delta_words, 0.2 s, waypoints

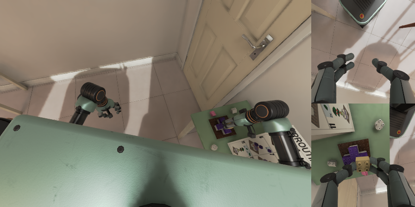R 397 638 179, -6 100 5, -99 -5 -11, 25, tips 0 -22 145, 12 21 146, -12 21 146. L -254 663 257, 0 100 0, -86 0 -52, 42, tips 0 30 146, 12 -29 147, -12 -28 146. Base. Camera 1501, 0 90 43, 100 0 0

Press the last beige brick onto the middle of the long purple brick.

R right 15 down 23 away 16 tipaway 1 ccw 4 tipleft 1 close 15t500525489i500479492m500479492 L away 1t500499500i500500500m500500500 B500500500
